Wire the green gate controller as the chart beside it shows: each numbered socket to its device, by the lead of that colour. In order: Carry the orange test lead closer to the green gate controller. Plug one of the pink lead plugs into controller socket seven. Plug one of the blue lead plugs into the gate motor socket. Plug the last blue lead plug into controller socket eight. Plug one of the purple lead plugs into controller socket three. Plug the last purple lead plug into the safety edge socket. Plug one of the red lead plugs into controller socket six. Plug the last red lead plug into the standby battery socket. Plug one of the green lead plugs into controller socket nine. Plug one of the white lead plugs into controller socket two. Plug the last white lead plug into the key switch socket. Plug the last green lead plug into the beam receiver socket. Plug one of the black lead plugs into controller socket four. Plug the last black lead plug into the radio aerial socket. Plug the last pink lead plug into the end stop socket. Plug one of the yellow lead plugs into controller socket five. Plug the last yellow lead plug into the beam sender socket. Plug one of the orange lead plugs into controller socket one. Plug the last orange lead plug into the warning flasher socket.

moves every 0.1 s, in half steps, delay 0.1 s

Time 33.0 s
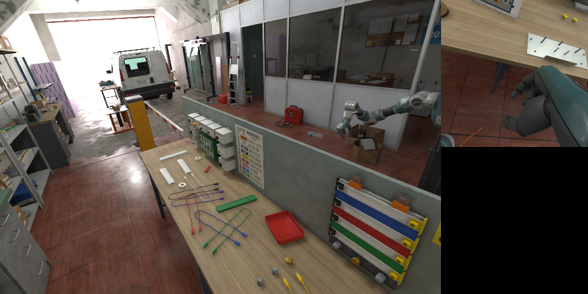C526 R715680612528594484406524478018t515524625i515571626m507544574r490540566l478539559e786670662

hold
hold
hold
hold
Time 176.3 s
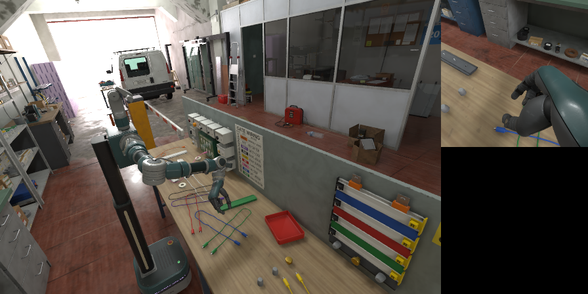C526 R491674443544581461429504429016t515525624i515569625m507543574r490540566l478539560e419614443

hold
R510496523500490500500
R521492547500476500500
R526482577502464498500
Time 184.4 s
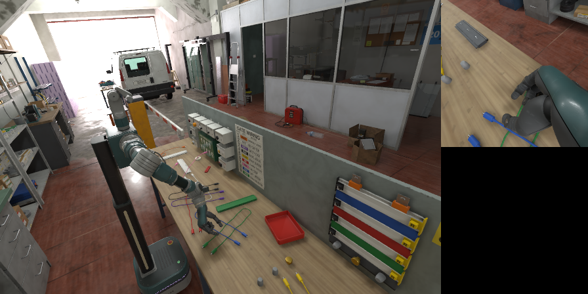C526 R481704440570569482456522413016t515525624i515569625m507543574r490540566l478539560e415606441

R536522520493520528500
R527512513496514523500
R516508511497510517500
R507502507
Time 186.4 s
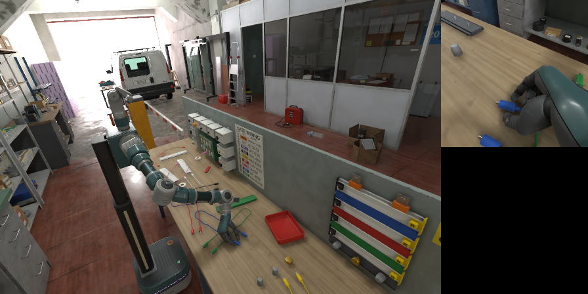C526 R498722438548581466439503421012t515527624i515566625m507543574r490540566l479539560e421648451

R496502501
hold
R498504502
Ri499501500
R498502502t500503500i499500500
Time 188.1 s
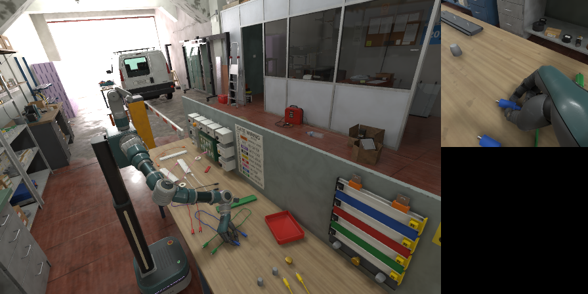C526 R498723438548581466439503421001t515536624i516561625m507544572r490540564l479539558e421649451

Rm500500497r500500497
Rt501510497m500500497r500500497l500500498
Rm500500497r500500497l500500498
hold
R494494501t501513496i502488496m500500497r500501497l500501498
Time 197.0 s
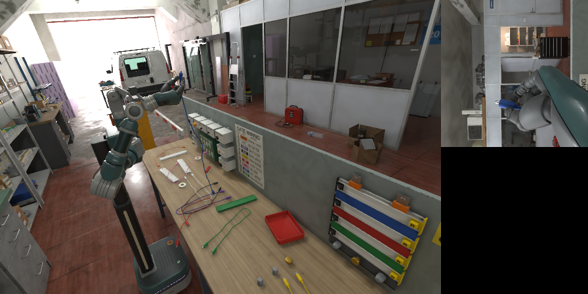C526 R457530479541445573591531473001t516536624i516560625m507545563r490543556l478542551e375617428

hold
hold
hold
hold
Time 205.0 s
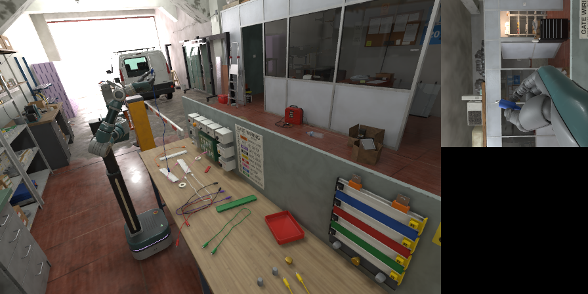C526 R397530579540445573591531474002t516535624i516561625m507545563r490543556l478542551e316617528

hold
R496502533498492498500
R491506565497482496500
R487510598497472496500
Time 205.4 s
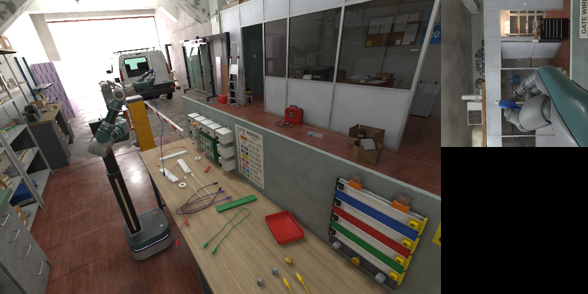C526 R397530581538445574592531475002t516535624i516561625m507545563r490543556l478542551e316617528

R483510619495464497500
R481510629493464497500
R479510632493466497500
R475508631493468497500t500507498i501492497e581490520
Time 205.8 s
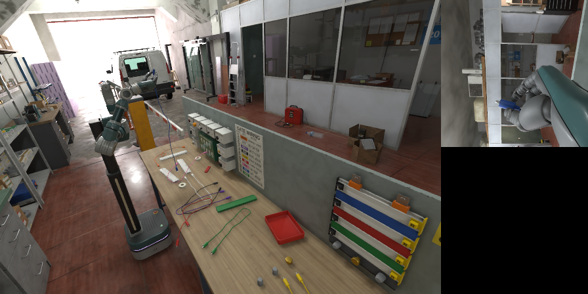C526 R393533604519446582596528496002t516535624i516561625m507545563r490543556l478542551e326616529

R472506629492470499500
R470504629492472499500
R471506631490474500500i501492498
R468504630490476500500
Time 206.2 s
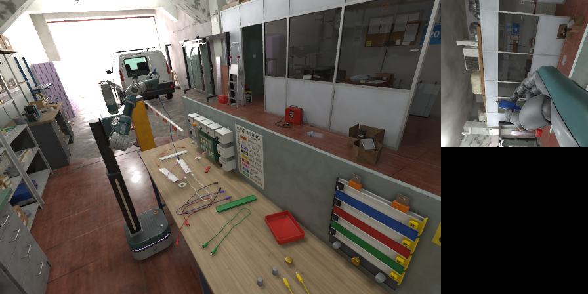C526 R387534630500451587595527516002t515535624i516560625m507545563r490543556l478542551e346613535

R466502630490478502500e627488595
R462502629490478502500
R458502627488480502500
R457502625488482502500
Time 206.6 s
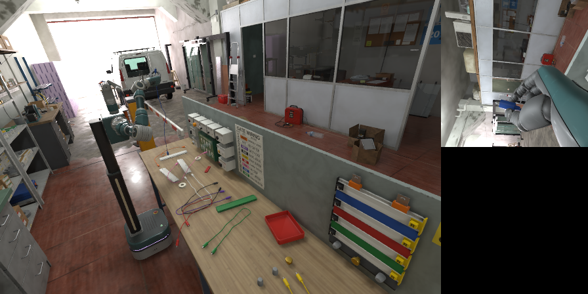C526 R380536657486457589591530529002t514535624i516560625m507545563r490543556l478542551e373610555

R455500626488484502500
R455502624486486502500
R455502622486488502500
R453502622486488502500e523452608
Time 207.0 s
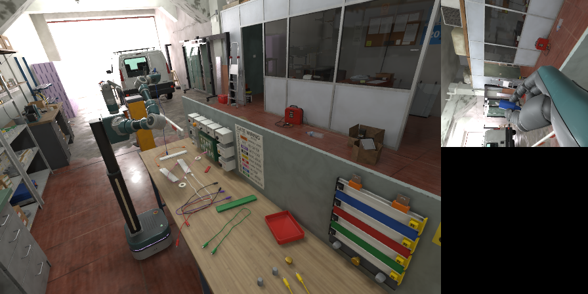C526 R372536683476465590586534537002t514535624i516560625m507545563r490543556l478542551e388602581

R453502622486488500500
R450502621486490500500t502508498
R450504621486492500500
R449504621486492500500t503509497i502491497
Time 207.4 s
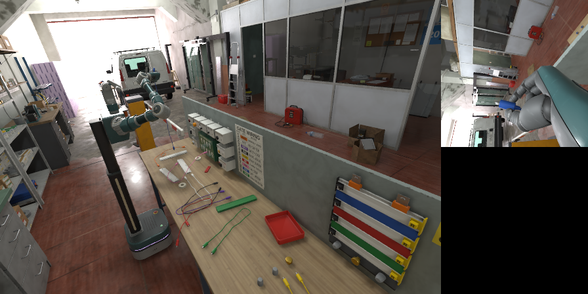C526 R362537709468474591583539540002t514535624i516560625m507545563r490543556l478542551e391592604

R448506619486494500500t502508498
R451506610486494502500t502510497i501490497
R454504596488496500500t502512496i501488496
R466504571492496499500t503514495i502487495
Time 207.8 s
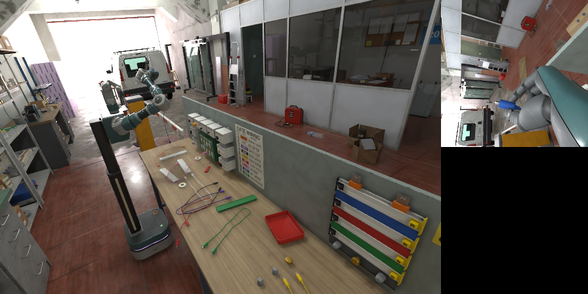C526 R352539734464483592580544540002t515535624i516560625m507545563r490543556l478542551e387584627

R476502547494498501500t503516495i503485495
R488502524t502510497i501490497
Rt502507498i501493498
hold
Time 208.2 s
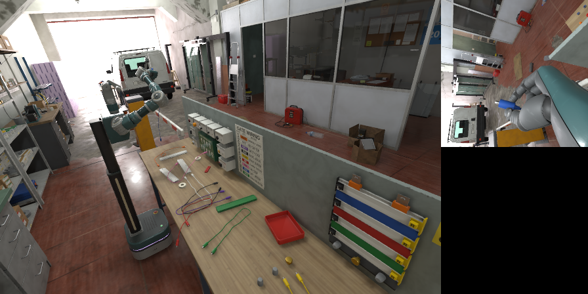C526 R347540745462488592579547539001t515536624i516560625m507545563r490543556l478542551e383580637

Ri501493498
hold
hold
R494500499
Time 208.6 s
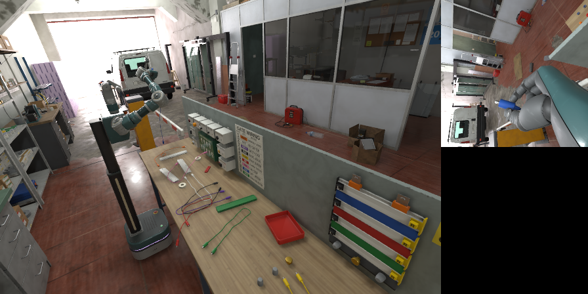C526 R348540745462487592579547539002t516535624i516560625m507545563r490543556l478542551e383580637

R491498497
R491498497
hold
hold
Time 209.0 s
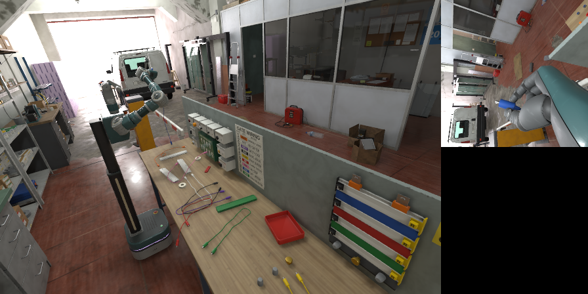C526 R347539744462487592579547539002t516535624i516560625m507545563r490543556l478542551e383580637

hold
hold
hold
hold
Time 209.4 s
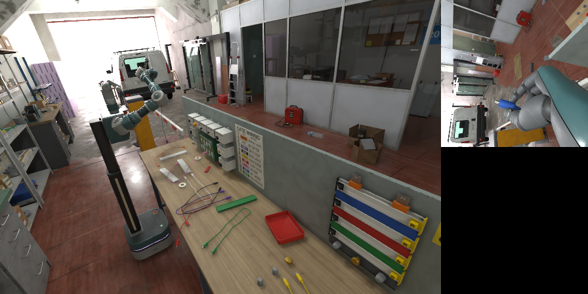C526 R347539745462487592579547539002t516535624i516560625m507545563r490543556l478542551e383580637

hold
hold
R493526497494510499500t501508498i501491497
R491556494487520498500t501509497
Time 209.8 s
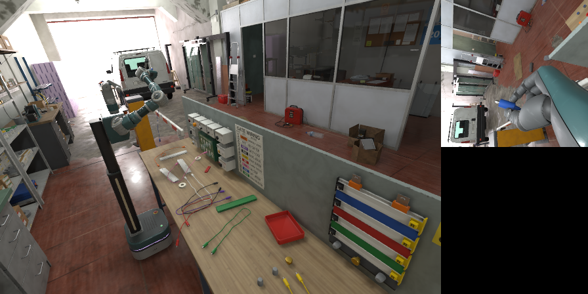C526 R347539745462487592579547539002t516535624i516560625m507545563r490543556l478542551e383580637

R490586490481530497500
R492606487475536498500t502512496i502489496
R495618485473536499500t502514495i502486495e489486508
R501618484476532500500t502516494i503484494
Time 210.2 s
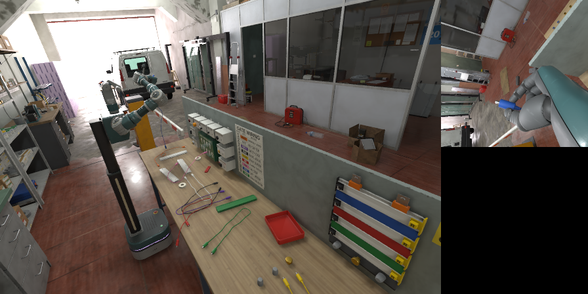C526 R347556742481500598585549517002t515535624i516560625m507545563r490543556l478542551e382578637

R507616481476530500500t502519493i503482493
R512616477476528502500t503520492i504480492
R516616475478524502500t503521492i504479491
R519614470480520502500
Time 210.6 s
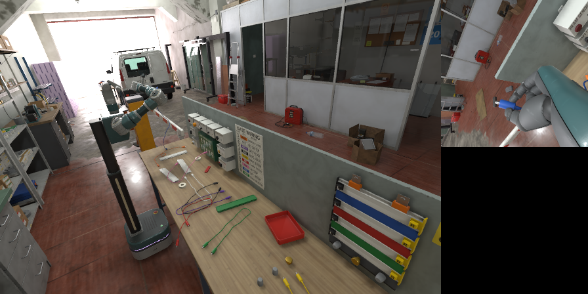C526 R350582738503516599586550489001t515536624i516560625m507545563r490543556l478542551e381578639

R523610468480518502500
R526608465480518504500
R530608462480516504500
R532608462480514504500t506518493i499481492
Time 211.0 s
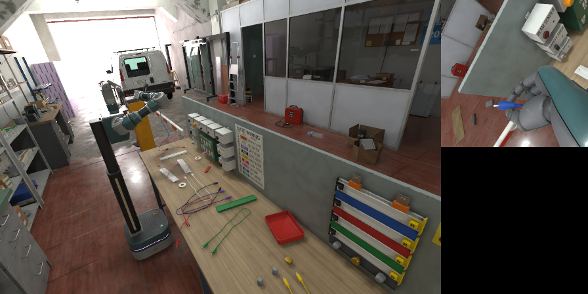C526 R356606731516530594582549471000t514537624i520559625m507545563r490543556l478542551e384585640

R533606458480514502500t506516494i498483493e520536484
R533604456482514503500t506509497i498490496e512512477
R534600453482514503500t505510497i501491497e512510476
R538598451480514504500t503513496i502489496e516526475
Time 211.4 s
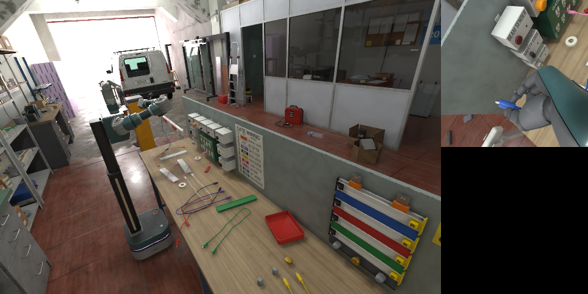C526 R364629722524542587578545457001t517536624i516559625m507545563r490543556l478542551e388591637

R538598449478512504500t501515495i502486495
R539598446480514504500t500513496i502488496
R539596444480514504500t499509497i501491497
R538594442478514504500
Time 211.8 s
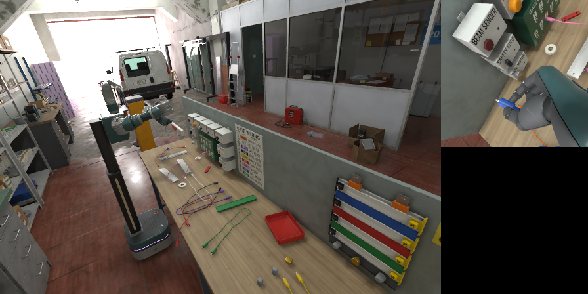C526 R373650711531554578572541444001t518536624i516560625m507545563r490543556l478542551e391598632

R538592440478516504500t501511496i502489496
R538592438478518504500t501510497i502490497
R540590438476518504500t500509497i501491497
R539588436477518506500
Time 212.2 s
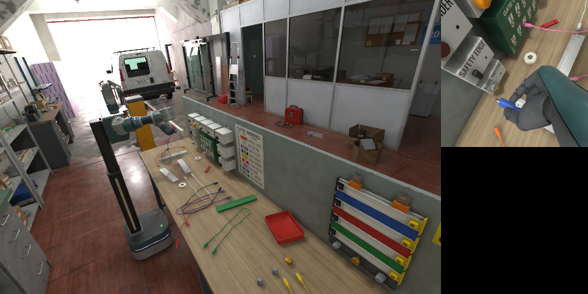C526 R382670698537566565564533430001t517536624i516560625m507545563r490543556l478542551e394608626

R540588438477520506500e504532479
R541588444476518504500
R546582473482512503500t500510497i502490497
R549574501490508502500t500513496i502487496
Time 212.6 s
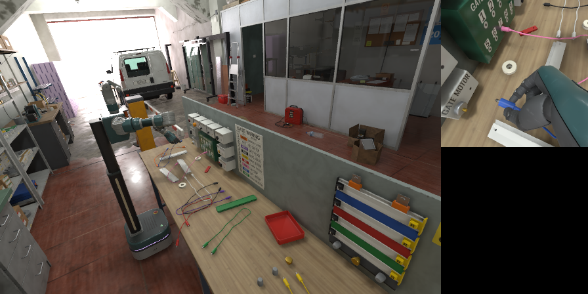C526 R391690684542577548553523418001t517536624i516560625m507545563r490543556l478542551e395616622

R541556515t500515495i502485495
R527538515t501517494i503483494e498528502
R514516510t501519493i503481492e499520496
R503504504t501512496i502487495e499514496
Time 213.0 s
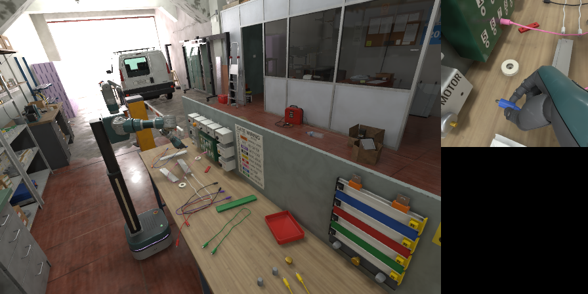C526 R400702685543579543549519415001t516536624i516560625m507545563r490543556l478542551e395622623

Rt500508497i501491497e500504498
hold
hold
hold
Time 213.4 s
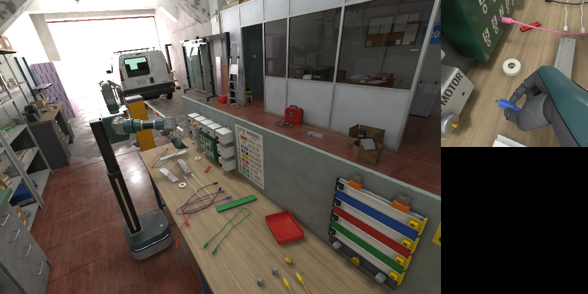C526 R401703686543579543549519415001t516536624i516560625m507545563r490543556l478542551e395624622

hold
R512500510498500502500
R528500521499500504500
R547500534497500507500
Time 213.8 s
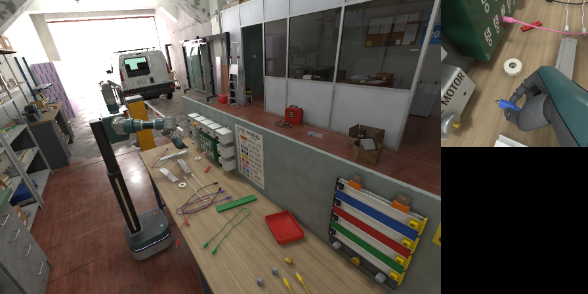C526 R403703687542580543549519415001t516535624i516560625m507545563r490543556l478542551e395624623

R554500539495500507500
R549498534497500505500
R534498522
R516498511
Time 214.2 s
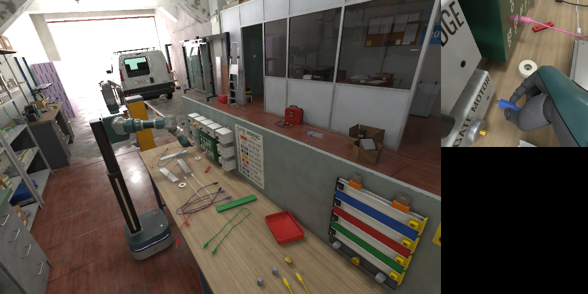C526 R413704694539583541548520415001t516535624i516560625m507545563r490543556l478542551e394623626

hold
R496498501
hold
hold
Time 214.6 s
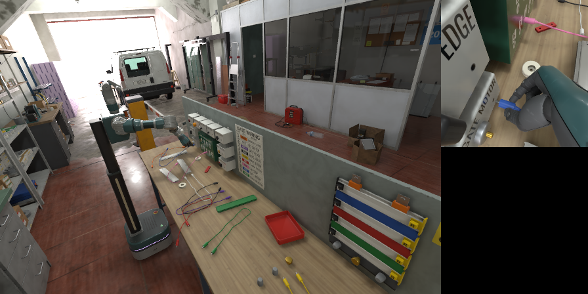C526 R415703695539583541548520415001t516535624i516560625m507545563r490543556l478542551e394623627

hold
R498498500
hold
R498498500
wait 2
R500500502t499508498i501492498
R502500502498502502500t499507498i501493498
R502500502
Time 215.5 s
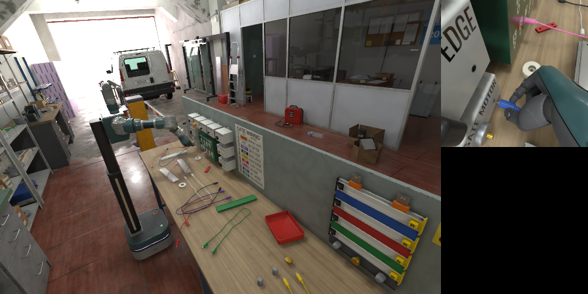C526 R415704695539583541548520415002t515536624i516560625m507545563r490543556l478542551e394623626

R500498502i501493498
R500498502t501506499i501494498m500500501r500500501
R501498504l500500501
R501498504r500499501
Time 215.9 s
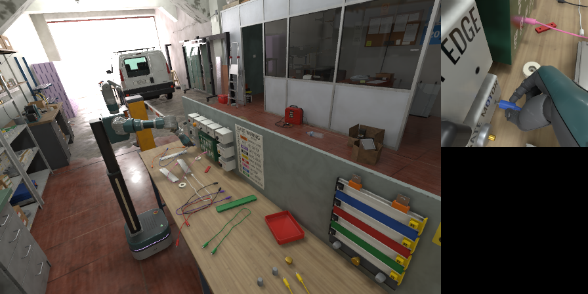C526 R416703695538583540547520414002t515535624i516560625m507545563r490543556l478542551e394623627

R501498504m500500501
hold
R500500502t502506498
R500500502t502508498i501492498
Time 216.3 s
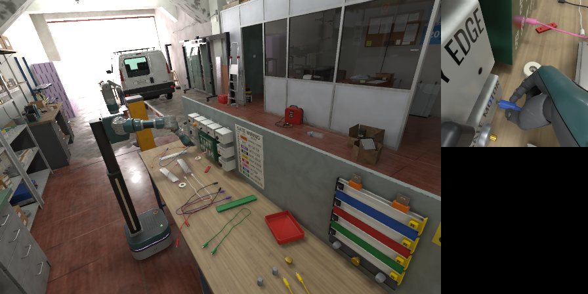C526 R417703695538583540547520414002t514536624i516560625m507545564r490542557l478542552e394623627

Rt503509497i502491497
R500498502t503510497i502489497m500500499r500501499l501500499
Rt503511496i502488496
Rt503512495i502487495
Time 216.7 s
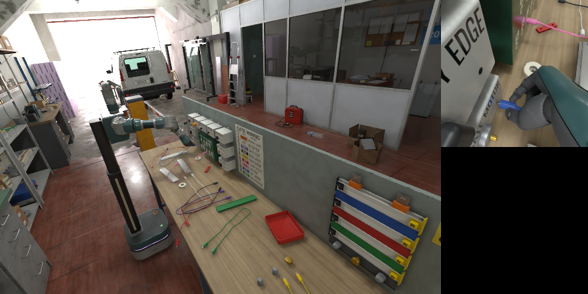C526 R417703695538583540547520414001t514536624i516560625m507545563r490543557l478542551e394623627

Rt503512496
R500500502502500498500t503513496i502487495
R500500502508502499500i502487496
R500502502512504500500
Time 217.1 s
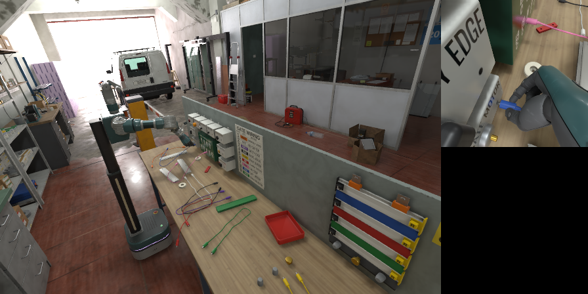C526 R417704695539583541547520414001t514536624i516559625m507545563r490543556l478542551e394623627

R502502502516504499500
R502502502516504499500
hold
R503500504t505512496i502486495
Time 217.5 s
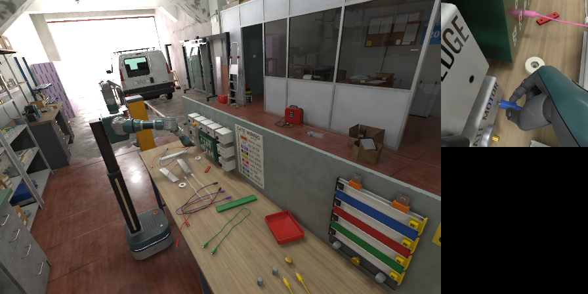C526 R417704695539578548545529415000t514537624i516560625m507545563r490543556l478542551e394624624

R503498504502500498500
R503498504
R503498504
hold
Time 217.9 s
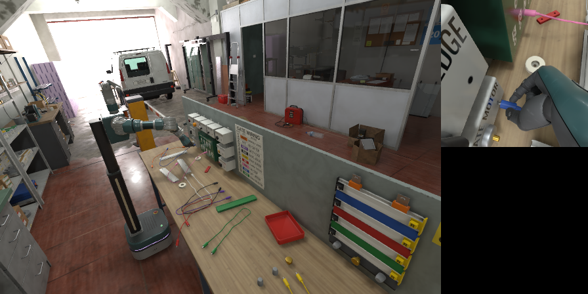C526 R417704695540578548545529416000t514537624i516560625m507545563r490543556l478542551e394625623

R503498504500500498500t506514495i503485494
R501498506496500491500t506515495
R501500508491502483500
R501502508488502480500
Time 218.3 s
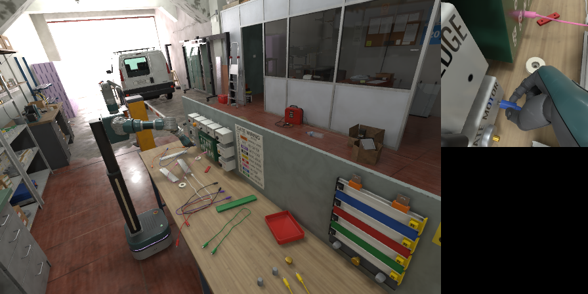C526 R417704696543577547546526415000t515537624i516560625m507545563r490543556l478542551e394625624

R501500508489502482500
hold
hold
hold
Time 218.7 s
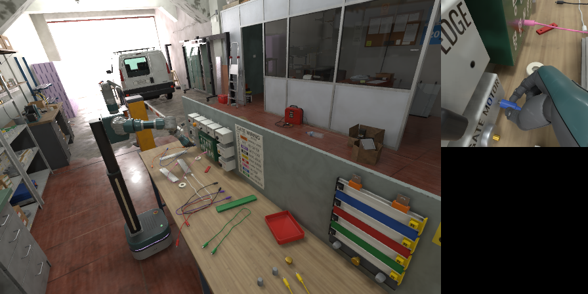C526 R417704696550576541547516413000t515537624i516560625m507545563r490543556l478542551e393626630

R505496503497498505500t505516494i502483494
R507492505492498514500
R509490504489496518500t505517494
R511490506491496516500
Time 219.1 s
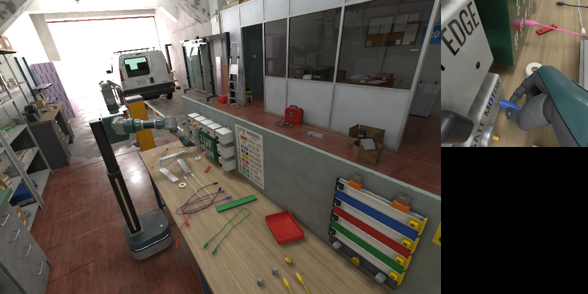C526 R417704696544581539547516413000t515537624i516560625m507544563r490543556l478542551e393625630

R509494506494498509500
hold
Rt499506498i501494498
Rt498500500i500499500m499500502r500499501l500500501
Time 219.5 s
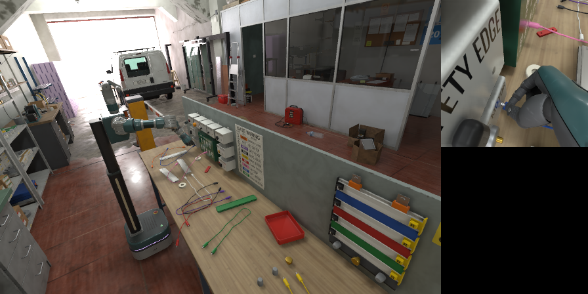C526 R419703697539585536547516413000t518544622i517554623m507544563r490543556l478542551e393623630

Rt497494502i499505502m499499508r500498507l501498506
Rt498492502i499506502
R496500499t499489501i499508501r500499505l500499504
Rt499490501i499507501m500500502r500500502l500500502
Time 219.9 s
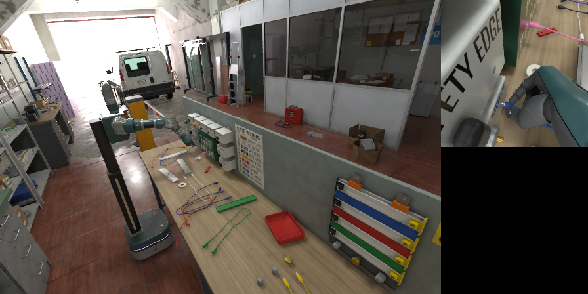C526 R419703697539585536547516413000t515538624i516559625m506543570r490541563l479540556e393624630

Rt500492500m500500502r500500502l500500502
Ri500503500m500500502r500500502
Rt500498500m500500502
Rm500500502r500499501l500500501
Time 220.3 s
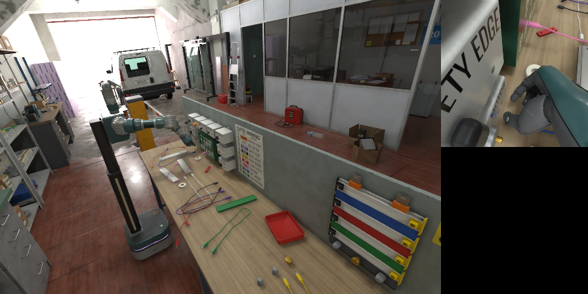C526 R419703697539585536547516413010t515528624i515565626m506543573r490541565l479540558e393624630

Rr500499501
Rl500499501
R494500499
R476510488506498499500
R460522479512496498500
R466530482509496496500
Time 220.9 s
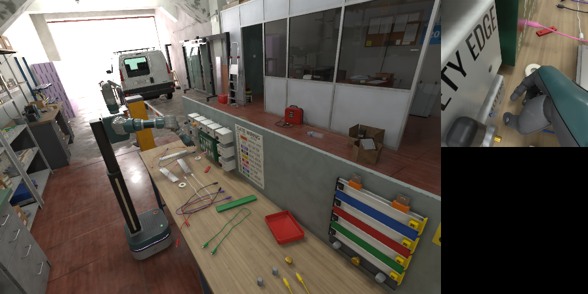C526 R417704696539584538547517414011t515528624i516565625m506543574r490540566l478539560e394624629

R483528497
R495518505
hold
hold
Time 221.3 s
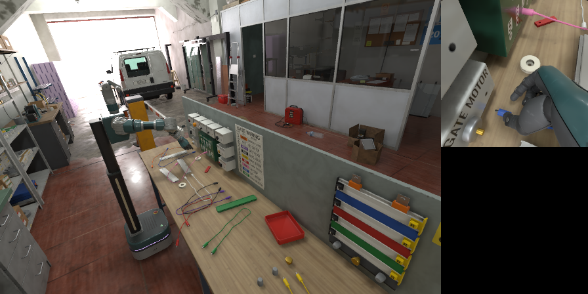C526 R413710694539582542549520415011t515528624i516565625m506543574r490540566l478539560e393627627

hold
hold
hold
R485500497495496493500t500497500i499503500
